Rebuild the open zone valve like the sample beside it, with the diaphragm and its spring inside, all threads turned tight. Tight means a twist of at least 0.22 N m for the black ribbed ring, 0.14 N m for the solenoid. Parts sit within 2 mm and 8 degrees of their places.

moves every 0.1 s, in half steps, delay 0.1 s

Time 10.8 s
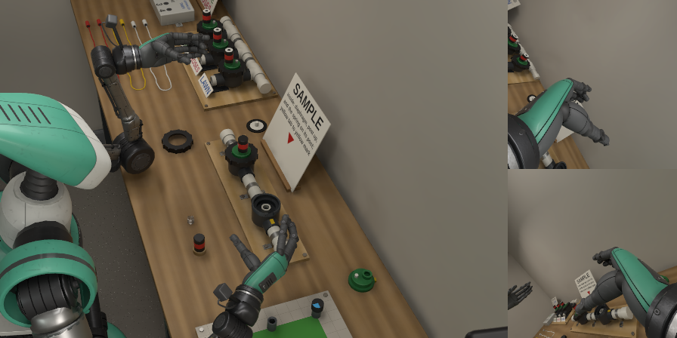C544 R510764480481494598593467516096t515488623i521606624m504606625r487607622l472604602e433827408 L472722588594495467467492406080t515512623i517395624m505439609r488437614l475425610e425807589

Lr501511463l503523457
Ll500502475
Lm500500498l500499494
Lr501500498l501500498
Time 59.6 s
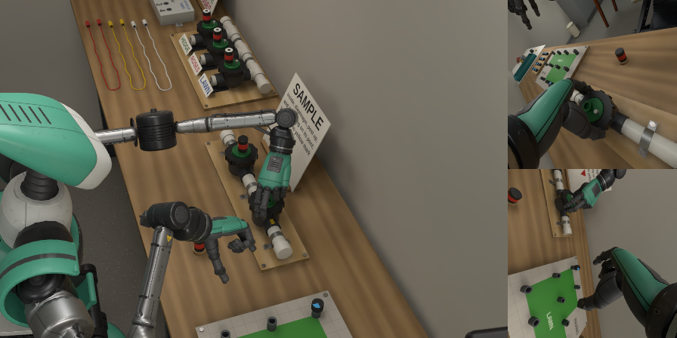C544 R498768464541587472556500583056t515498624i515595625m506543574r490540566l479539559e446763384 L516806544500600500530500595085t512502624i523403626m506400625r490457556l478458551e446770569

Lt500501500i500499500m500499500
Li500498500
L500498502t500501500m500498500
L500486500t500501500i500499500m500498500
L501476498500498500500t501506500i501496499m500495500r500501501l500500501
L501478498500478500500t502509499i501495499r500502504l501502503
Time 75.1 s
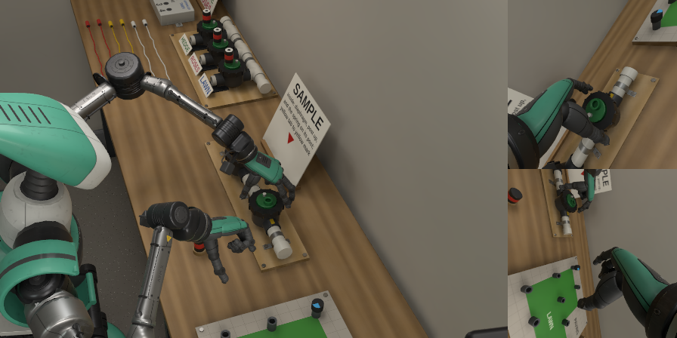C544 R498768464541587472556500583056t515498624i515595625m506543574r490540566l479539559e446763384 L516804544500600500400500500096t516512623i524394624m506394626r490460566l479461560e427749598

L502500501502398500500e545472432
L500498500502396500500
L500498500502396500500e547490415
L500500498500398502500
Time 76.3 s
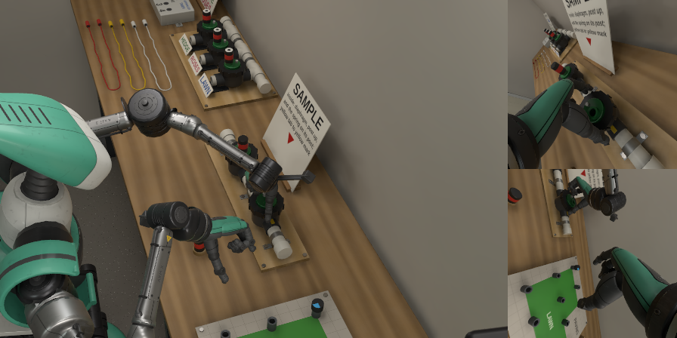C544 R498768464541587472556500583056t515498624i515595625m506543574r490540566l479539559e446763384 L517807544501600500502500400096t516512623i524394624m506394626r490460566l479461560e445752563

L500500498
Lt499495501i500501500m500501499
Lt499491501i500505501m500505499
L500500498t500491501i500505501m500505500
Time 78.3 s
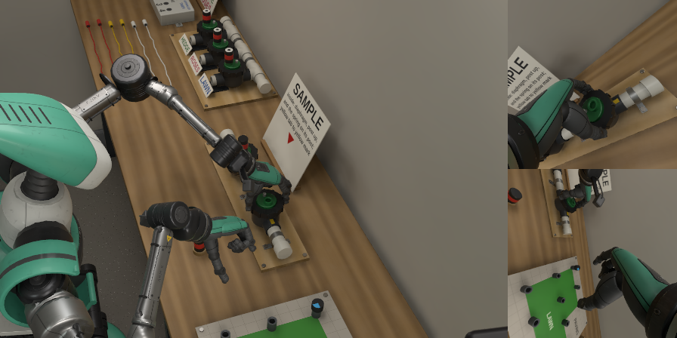C544 R498768464541587472556500583056t515498624i515595625m506543574r490540566l479539559e446763384 L517807544500600501400500495084t515500625i523401625m506401625r490459557l479460552e427750598

L500500498498596499500
L500500500498594500500i500514502r499499499l500499499
L502498500498594500500
L502498500498600500500
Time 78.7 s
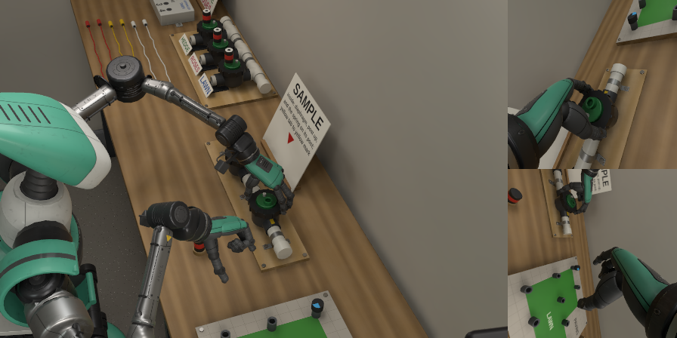C544 R498768464541587472556500583056t515498624i515595625m506543574r490540566l479539559e446763384 L516807544500600501415500553084t514500624i523401625m506401625r490458556l478459551e426760602

L502498500500604500500
L501498498500608500500
L501498498500610500500
L500498498500600500500
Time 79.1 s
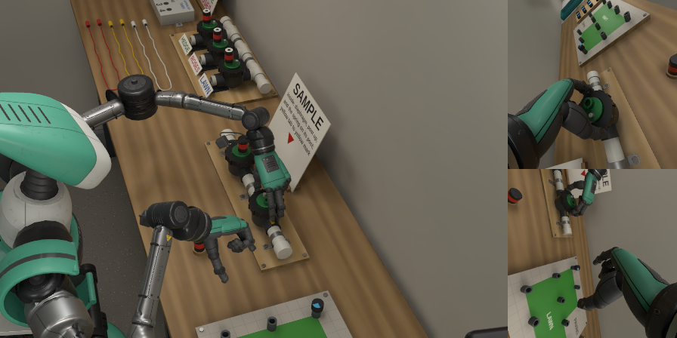C544 R498767464541587472556500583056t515498624i515595625m506543574r490540566l479539559e446763384 L517808544500600500474500597084t517501624i523402625m506403625r490458556l478458551e437768590

L500498498500582500500t495475500i500512501m500508500r500499500
L500498498502550500500
L497496497502522500500t488476500i502513502m500505500
Lt483476499m501505500
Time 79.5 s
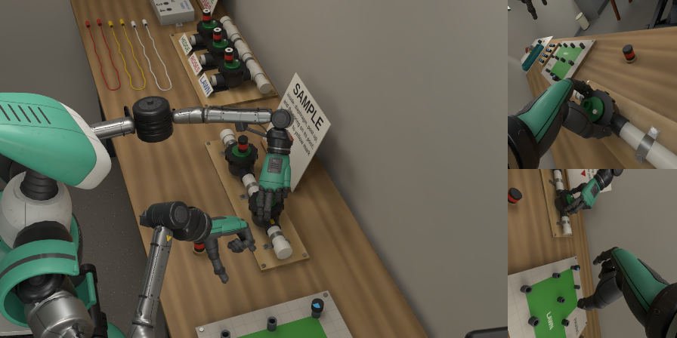C544 R498768464541587472556500583056t515498624i515595625m506543574r490540566l479539559e446763384 L517808544501600499521500598082t526500625i523402625m505406625r490457556l478458551e444768576

L500498498t482476499m503506500
L501498496502504501500
Lt482477499i500510501m504508500
hold
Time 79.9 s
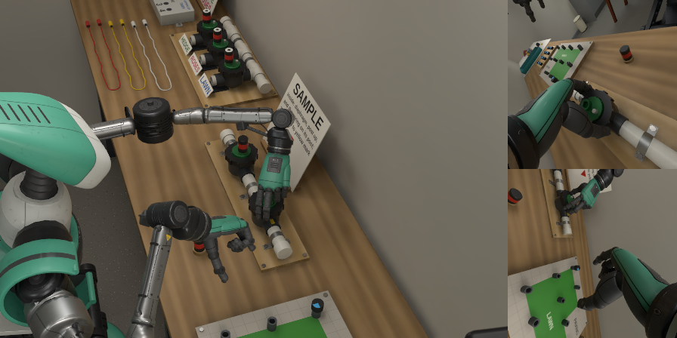C544 R498767464541587472556500583056t515498624i515595625m506543574r490540566l479539559e446763384 L517808544500600499521501598081t523500625i525404626m504404626r490457556l478458551e444768575

Lt489481500i500507501m502506500
Lt494493500i500503500m501502500
Lt500501500i500499500m499500500
Li500498500m500499500
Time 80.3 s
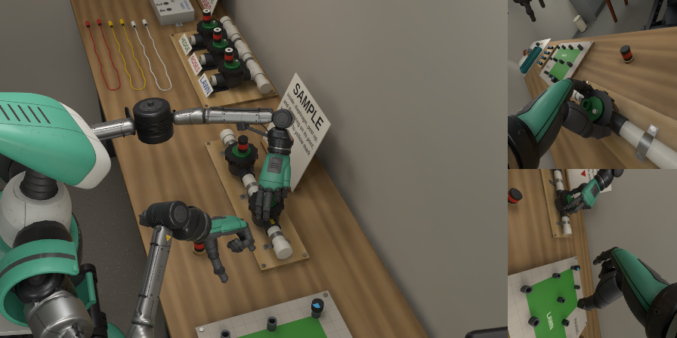C544 R498768464541587472556500583056t515498624i515595625m506543574r490540566l479539559e446763384 L517808544500600499522501598083t524502624i525404626m505404626r490457556l478458551e444768575

L499496496t499501500i500497500m500497500
L500488498t498500500i500497500m500496500
L498476499t496504500i499496500m500494500r500500501l500500501
L498466499t492509499i499495499m501492500r500502504l500502504
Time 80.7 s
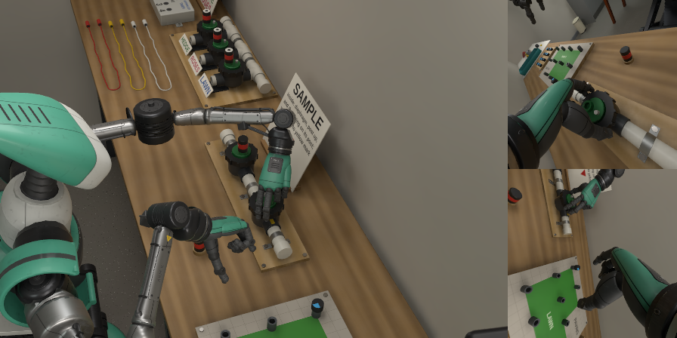C544 R498768464541587472556500583056t515498624i515595625m506543574r490540566l479539559e446763384 L517805543500600499523501597091t525505624i525399626m505400626r490457556l478458551e445766574

L498464500t489509498i499496499r500501503l500501503
L500470500t493505499i499497499r500502506l501502505
L500478500t498500500r500500504l501500503
L500488500m501500500r500500504l500499503
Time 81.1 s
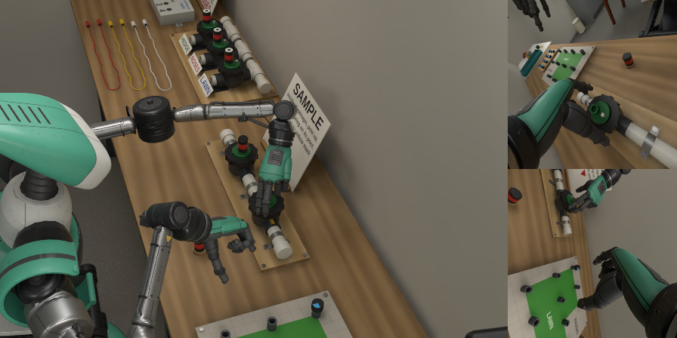C544 R498768464541587472556500583056t515498624i515595625m506543574r490540566l479539559e446763384 L517799543500600500523500597096t515514623i524394624m506394626r490459562l478461557e445763571

Lr500500502l500500502
Lt500499500r500500502
hold
Lt499498501i500502501m500502500r500501502l501501501
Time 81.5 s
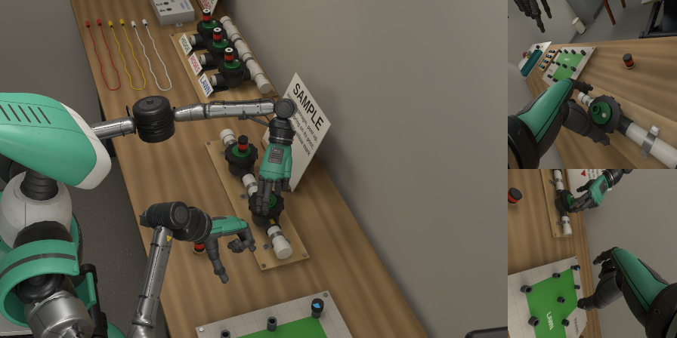C544 R498768464541587472556500583056t515498624i515595625m506543574r490540566l479539559e446763384 L517799543500600500523500597096t516512623i524394624m506394626r490459565l478460559e445763571

L493496496500498500500t499492502i500508501m500508500e491494523
L482494492500494500500t500487501i500512501m500511500
L466492486500488500500t500487501i500512500m500511500
L451490475500482500500t500490500i500511500m500511500
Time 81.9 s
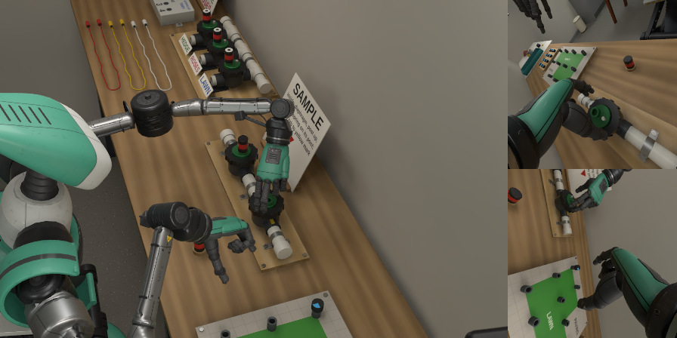C544 R498768464541587472556500583056t515498624i515595625m506543574r490540566l479539559e446763384 L513798542500600501519499598078t515499625i524407626m506405626r490460566l479461559e442763580

L431490463500476500500t500494500i500504500m500507500
L417492454498470500500t500495500i500502500m500502500r500500499e440500591
L408502450498466500500t500501500m500501500r500499500
L403512449498466500500t500497500i500504500m500505500
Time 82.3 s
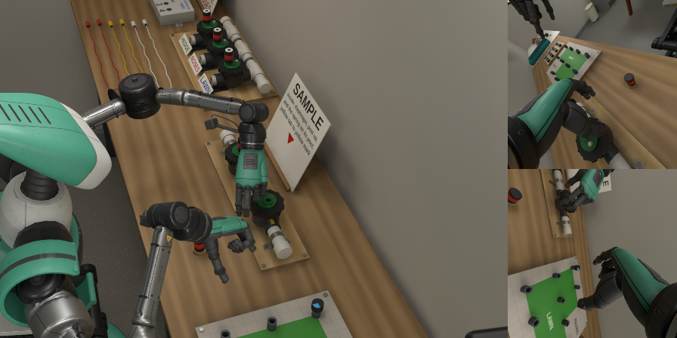C544 R498767464541587472556500583056t515498624i515595625m506543574r490540566l479539559e446763384 L497796533501600501498499600067t515493625i524412626m506411626r490460566l479461559e430763599

L408526450499466502500t500494500i500503500m500504499r500500499
L417534454499468502500t500501500i500501500m500501500r500501500e455498542
L431538461498472500500t500501500i500501500m500501500e464494529
L446536472500478500500t500493500i500505500m500506500r500500499l500499499
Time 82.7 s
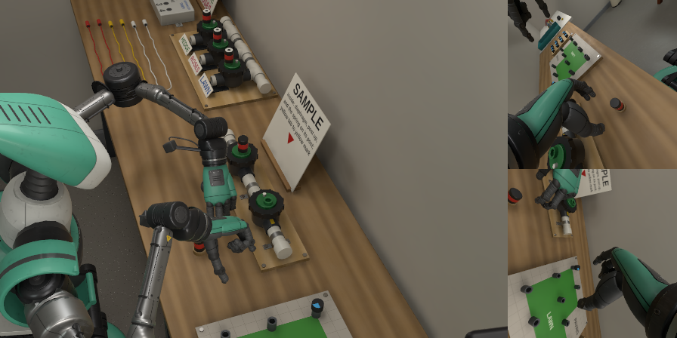C544 R498768464541587472556500583056t515498624i515595625m506543574r490540566l479539559e446763384 L480803523500600501475500597063t515492625i524415626m506414625r490460566l479461559e420763608

L465526482500484500500t500501500i500501500m500501500r500499500l500499500
L479520489498490500500t500499500i500501500m500501500
L490510494t500503500i500498500m500498500r500500501l500500501
Lm500499500
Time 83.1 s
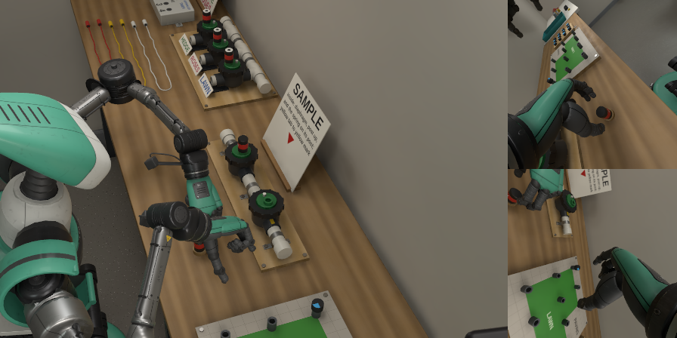C544 R498768464541587472556500583056t515498624i515595625m506543574r490540566l479539559e446763384 L474808520500600500467500595058t515490625i524417626m506417625r490459566l479460559e418763610

hold
hold
L500504500i500502500m500502500
L502510500t500498500i500504500m500505500
L502516500502500501500i500505500m500505500
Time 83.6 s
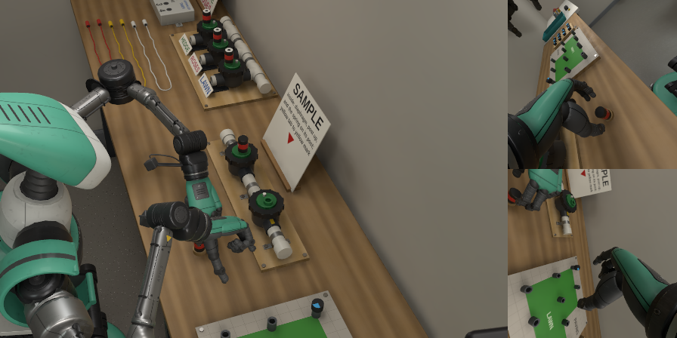C544 R498768464541587472556500583056t515498624i515595625m506543574r490540566l479539559e446763384 L475809520500600500468500595056t515490625i524419626m506419625r490460566l478461560e418764610

L502522500i500505500m500505500
L502528500t500497500i500505500m500505500
L500532500i500505500m500505500
L500526500t500496500i500506500m500505500
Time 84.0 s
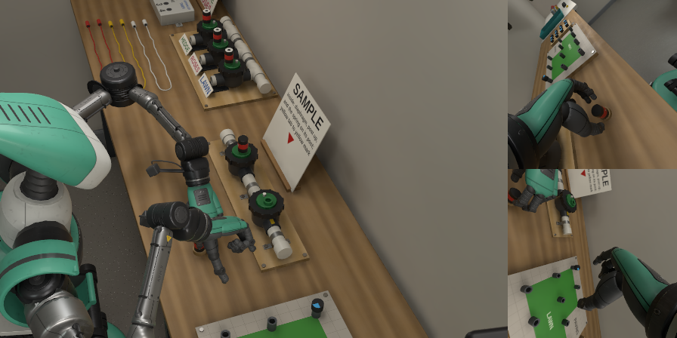C544 R498768464541587472556500583056t515498624i515595625m506543574r490540566l479539559e446763384 L475815520500600501468499595047t515487625i524425626m506426625r490460566l478461560e419766610

L500518500t500496500i500506500m500505500
L500510500t500496500i500506500m500505500
Lt500495500i500506500m500505500
Lt500494500i500506500m500505500
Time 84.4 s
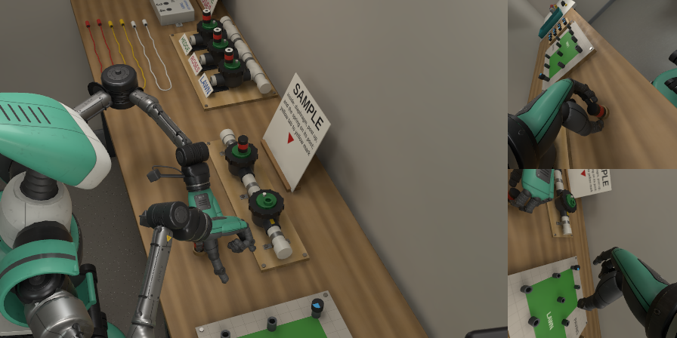C544 R498768464541587472556500583056t515498624i515595625m506543574r490540566l479539559e446763384 L475817520500600501468499595036t515483625i524432626m506431625r490460566l478461560e419767610

L500500500t500494500i500506500m500505500
Lt500493500i500506500m500505500
Lt500493500i500502500m500505500
L498498500t500493499m500505500
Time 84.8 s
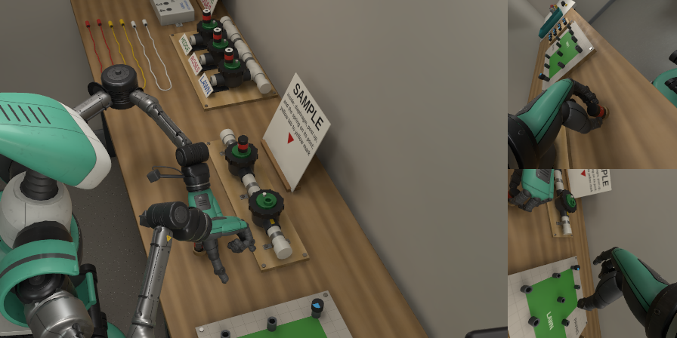C544 R498768464541587472556500583056t515498624i515595625m506543574r490540566l479539559e446763384 L475817520500600501468499595024t515475625i524437626m506437626r490460566l478461560e419767610

L498496500500498500500t500496499i500504499m500501499
L500488500t501489497i499509497m500504497r500500499l501500499
L500478500500496500500t501483495i498512496m500508496r500500497l501500497e498482500
L500466502500488500500i498510497
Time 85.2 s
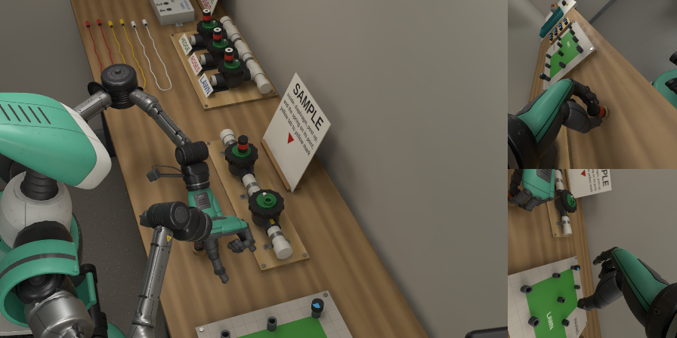C544 R498768464541587472556500583056t515498624i515595625m506543574r490540566l479539559e446763384 L475815520500600501466499594021t515474625i524438626m506438625r490460565l479461558e418766610

L502460501500480500500r500500497l501500497
L507454502500472500500r500500497l500500498
L509452504500466500500t502481495i498511497m499508497r500500497l500500498
L512454505502462500500t502479494i498512496m499509496r500500497l500500498
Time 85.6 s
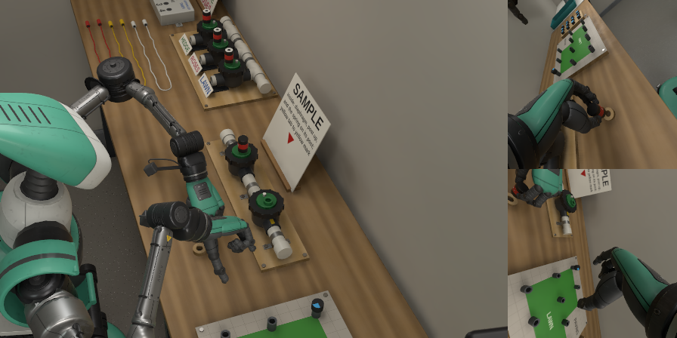C544 R498768464541587472556500583056t515498624i515595625m506543574r490540566l479539559e446763384 L476806521499600500448499586021t515473624i524438626m506438625r490460561l479460555e417760610

L516456508502462500500t503478493i498513496m499510496r500500497l500499498
L519458510500462500500l500499498
L523462511500460498500r500499498l500499498e498468492
L528464514502460500500l500499498e502466489
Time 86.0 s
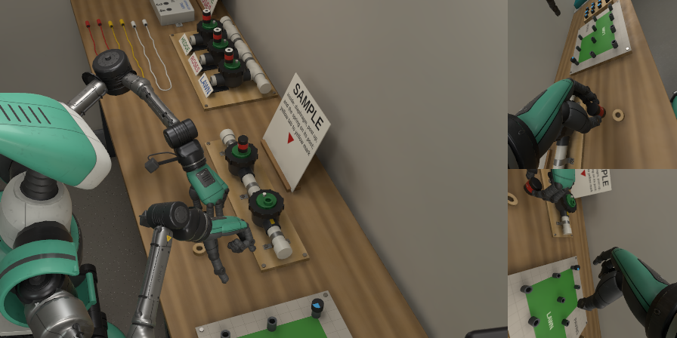C544 R498768464541587472556500583056t515498624i515595625m506543574r490540566l479539559e446763384 L481797523500600501426499567020t515473624i525438626m506438625r490460558l479459553e416754610

L530466515502460500500e503468489
L532470515500460500500r499499499l500499499e507474486
L535474516500460498500e507476486
L537476518501460498500
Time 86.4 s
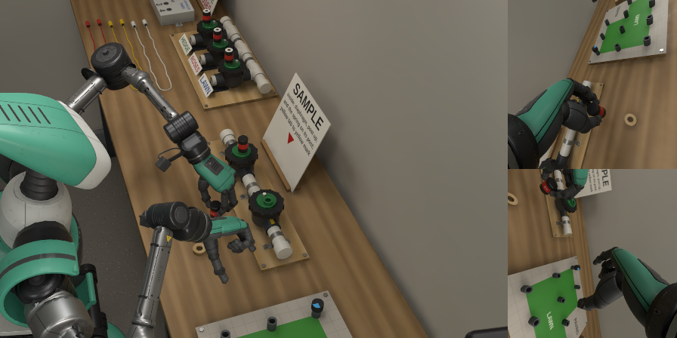C544 R498768464541587472556500583056t515498624i515595625m506543574r490540566l479539559e446762384 L488791526500600500410500543020t515473624i525438626m506438625r490459557l478458551e417748607

L538480520502462500500i497513495r500499499
L540482519500462500500
L540484519500460500500
L540488519502460500500
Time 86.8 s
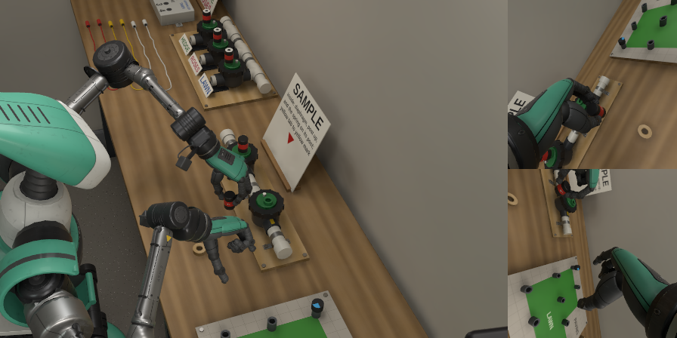C544 R498768464541587472556500583056t515498624i515595625m506543574r490540566l479539559e446762384 L496787530499600500401499515020t515473624i525438626m506439625r490458556l478458551e420744603

L540490521502460500500e518478471
L542494521501460498500
L542496521501460498500
L542498521500462500500
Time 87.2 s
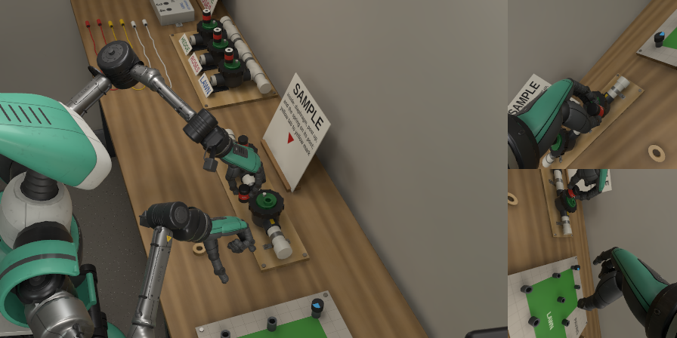C544 R498768464541587472556500583056t515498624i515595625m506543574r490540566l479539559e446763384 L505786535500600501401500486020t515473624i524438626m506439625r490458556l478458551e424741596

L540504521500462500500
L540508521501462498500
L540510519501462498500
L533512517502466500500e525500465
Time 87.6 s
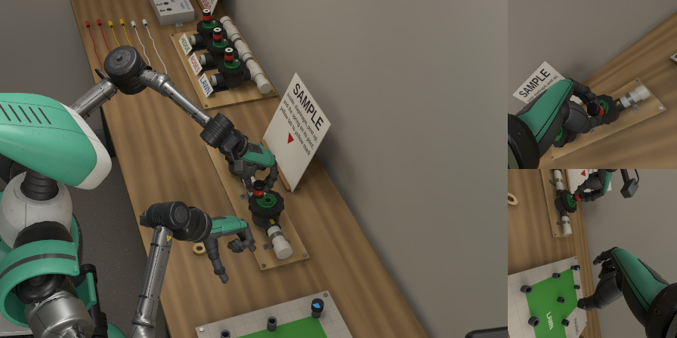C544 R498768464541587472556500583056t515498624i515595625m506543574r490540566l479539559e446763384 L514788539500600501409500459020t515473624i524438626m506439625r490458556l478458551e430741590

L526512512500472500500e519496469
L518508508500480498500
L510506506500486498500
L503504503
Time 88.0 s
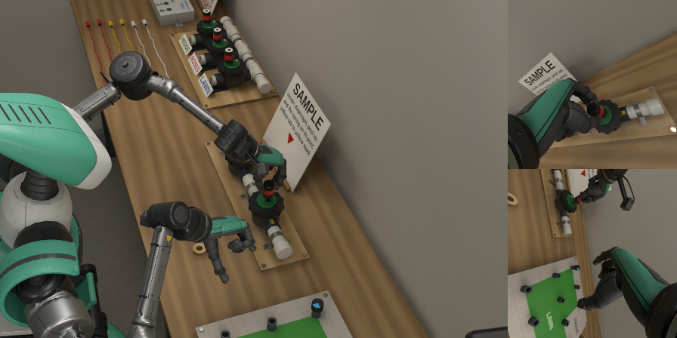C544 R498768464541587472556500583056t515498624i515595625m506543574r490540566l479539559e446763384 L518790541500600500417500444020t515473624i524438626m506439625r490458556l478458551e433741585

hold
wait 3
L500500498
L500504498
L498508499
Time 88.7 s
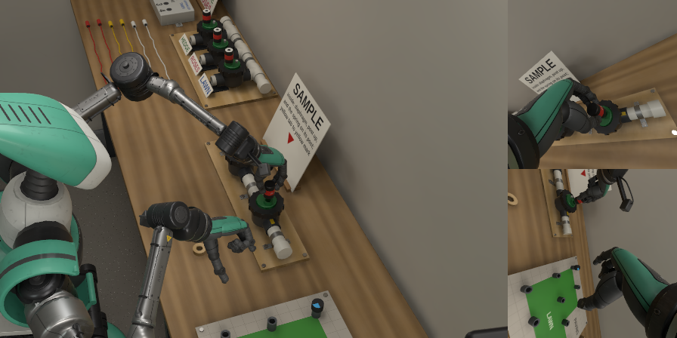C544 R498768464541587472556500583056t515498624i515595625m506543574r490540566l479539559e446763384 L518790541500600500417500444020t515473624i524438626m506439625r490458556l478458551e433741585

L498510500
L500510500
L500508500
L500506500
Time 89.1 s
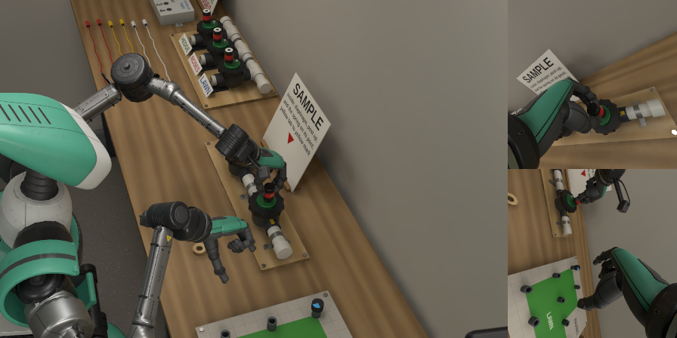C544 R498768464541587472556500583056t515498624i515595625m506543574r490540566l479539559e446763384 L518793541500600500417500444020t515473624i524438626m506439625r490458556l478458551e433742585

hold
L498500500500504502500
L498500500500526502500
L500502500500554500500
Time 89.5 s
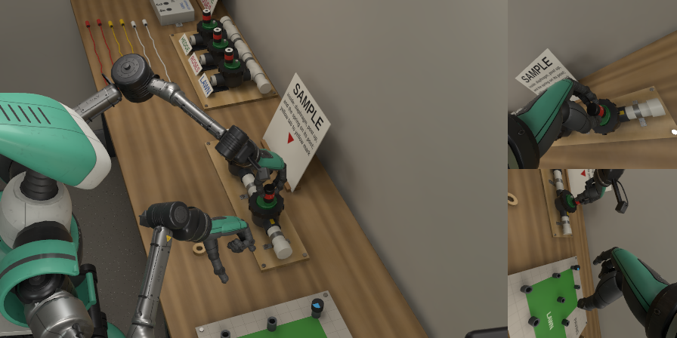C544 R498768464541587472556500583056t515498624i515595625m506543574r490540566l479539559e446763384 L518793541499600500415500447020t515473624i525438626m506439625r490458556l478458551e433743587

L498502499498580500500e468520557
L498502499498594500500
L498502499498602500500i497514495m500508496r500499499
L500500500498604500500
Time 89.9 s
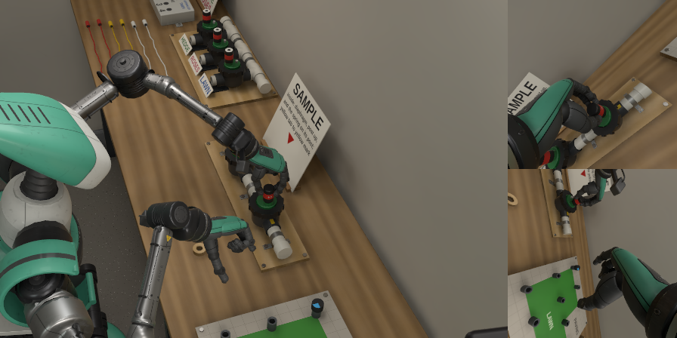C544 R498768464541587472556500583056t515498624i515595625m506543574r490540566l479539559e446762384 L518793541499600501401499512020t516473624i524438626m506439625r490458556l478458551e427749598

L500500500498602500500
L500500500498602500500e516546496
L500500500498602500500
L500498500498604500500
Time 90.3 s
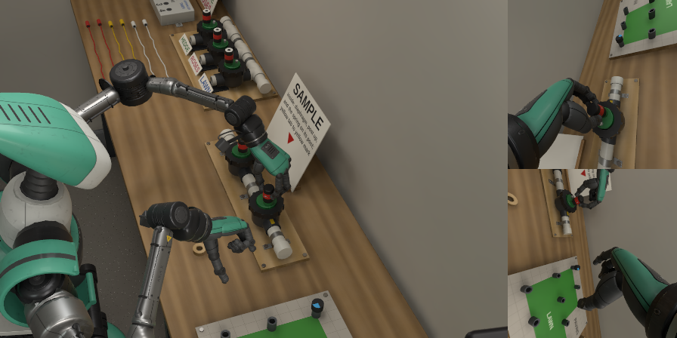C544 R498768464541587472556500583056t515498624i515595625m506543574r490540566l479539559e446763384 L518794541499600501435498576020t516473624i524438626m506439625r490457556l478458551e431759597

L500498500498604500500
L500498500498600499500t500478493m500508497
L500498500500582498500
L502498500500562500500
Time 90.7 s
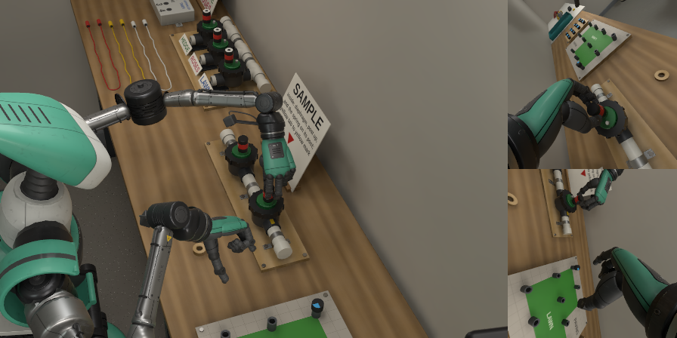C544 R498768464541587472556500583056t515498624i515595625m506543574r490540566l479539559e446762384 L518794541500600500493500600020t516473624i524437626m506439625r490457556l478458551e442762580

L500498500500544500500
L500498500502522500500
hold
hold
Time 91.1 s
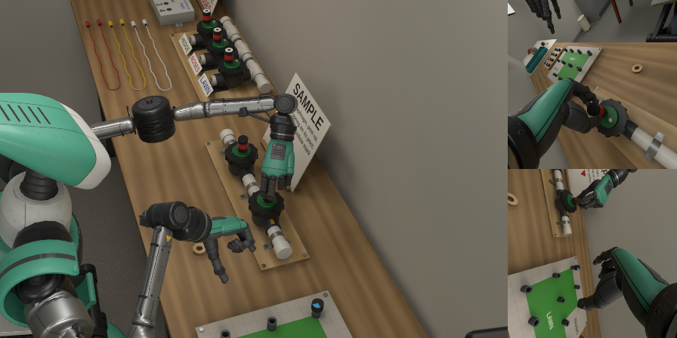C544 R498768464541587472556500583056t515498624i515595625m506543574r490540566l479539559e446762384 L518794541499600500519500598020t516473624i524437626m506439625r490457556l478458551e446760567

Lt499483495i498512496m500507497
Lt500493499i499505499m500503499
Lt500501500i500499500m500499500
L499498502500498500500t500501500i500499500
L499500502500478500500t500501500i500498500m500498500e480504562
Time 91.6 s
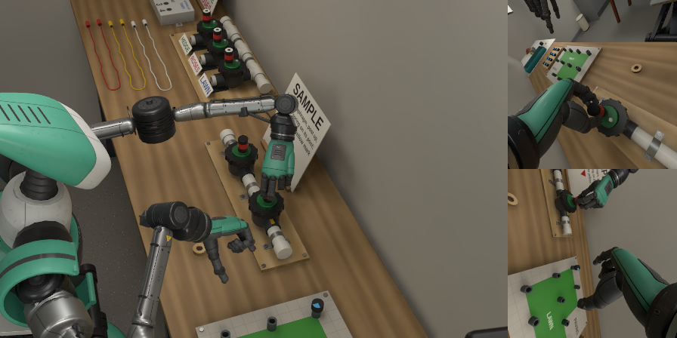C544 R498768464541587472556500583056t515498624i515595625m506543574r490540566l479539559e446763384 L518794541499600500518500598023t516474625i524436626m506437625r490457556l478458551e446760568

L498500500500456500500t500502500i500498500m500498500
L496500501500434500500t500505500i499494500m500494500r500501501l500500501
L496500501500414500500t499506499i499491499m500490499r500502504l501502503
L496500499500402498500t499503500i500493500m500492500l501503504
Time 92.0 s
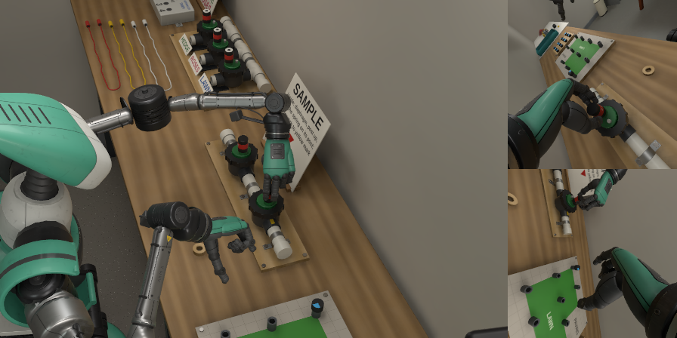C544 R498768464541587472556500583056t515498624i515595625m506543574r490540566l479539559e446763384 L518794541499600501482499598031t516478625i524431626m506433625r490458556l478458551e437762589

L498500499500396498500i500497500r500501507l500501503e444474573
L498498499500396498500l500501502
L498500499500398498500r500500504l500500502
L500500498500398498500r500500502e482448502
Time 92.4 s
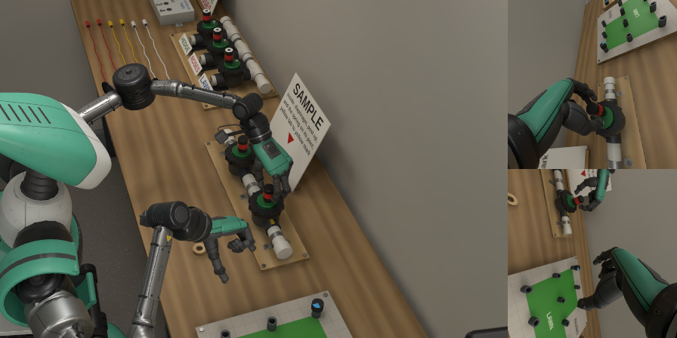C544 R498768464541587472556500583056t515498624i515595625m506543574r490540566l479539559e446763384 L518794542500600501420499560039t515480625i524426626m506426625r490459564l478461555e427755600

L500500500500396500500r500500502l501500502
L500498498500394500500e510446463
L500500500500394500500l500500502
L500498500502394500500l500500502
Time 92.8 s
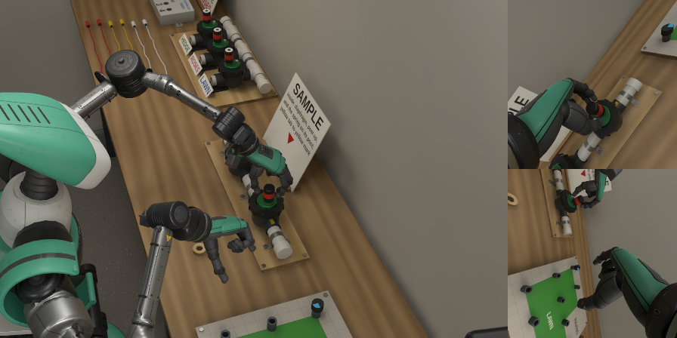C544 R498768464541587472556500583056t515498624i515595625m506543574r490540566l479539559e446763384 L517794541500600500401500489039t515480625i524426626m506426625r490459566l479461558e429745593

L500498500502394500500e543472415
L500498500502394500500
L500498500502394501500
L500500498502392501500e547516394
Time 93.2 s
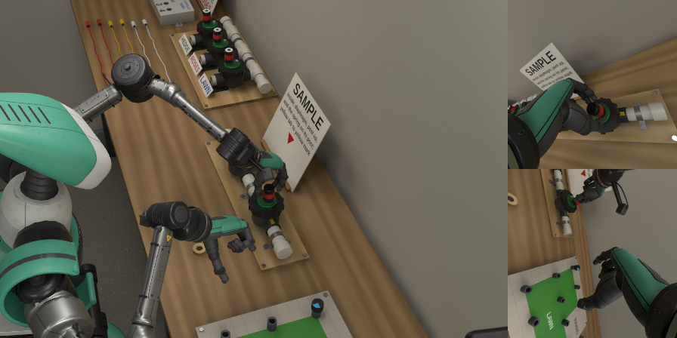C544 R498767464541587472556500583056t515498624i515595625m506543574r490540566l479539559e446762384 L518793542501600500436500423039t515480625i524426626m506426625r490459566l479461559e437742576

L499500496502392501500
L499498496500402502500e539552398
L497502497500416502500e528548401
L496502499500438502500e511526411
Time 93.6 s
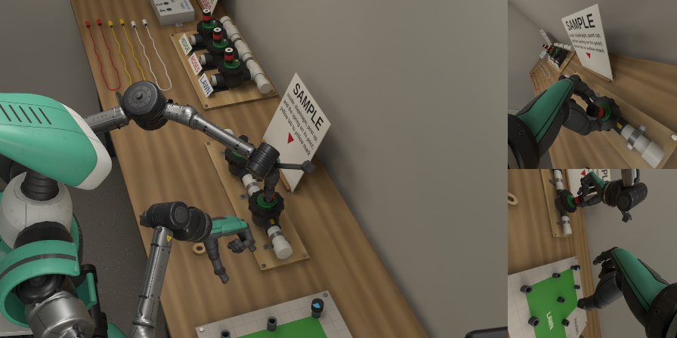C544 R498767464541587472556500583056t515498624i515595625m506543574r490540566l479539559e446762384 L518793541500600500505500400039t515480625i524426626m506426625r490459566l479461559e445750555

L498498499500470500500
hold
hold
hold
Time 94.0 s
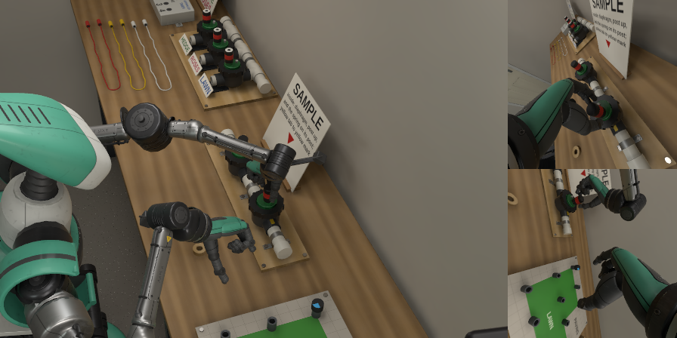C544 R498768464541587472556500583056t515498624i515595625m506543574r490540566l479539559e446763384 L518794541500600500525500403039t515480625i524426626m506426625r490459566l479461559e445751548

Lt500494500i500507500m500505500
Lt500489500i500512500m500511500
Lt500489500i500507500m500512500
Lt500498500i500507500m500505500
